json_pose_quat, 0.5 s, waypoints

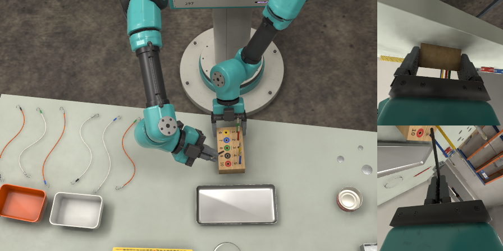R 816 -68 965, 15 84 -52, -73 45 51, 4. L 684 -17 830, 62 4 -78, -6 100 0, 80. Camera 1286 -26 2260, -40 -8 -92, -3 100 -7
{"right": {"position": [0.816, -0.068, 0.965], "rotation": [0.256, -0.322, 0.811, 0.416], "gripper": 0.004}, "left": {"position": [0.684, -0.017, 0.830], "rotation": [0.328, -0.028, 0.944, 0.010], "gripper": 0.080}}

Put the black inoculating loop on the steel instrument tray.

{"right": {"position": [0.863, -0.074, 0.942], "rotation": [0.184, -0.035, 0.881, 0.435], "gripper": 0.000}, "left": {"rotation": [0.327, -0.028, 0.944, 0.010], "gripper": 0.070}}
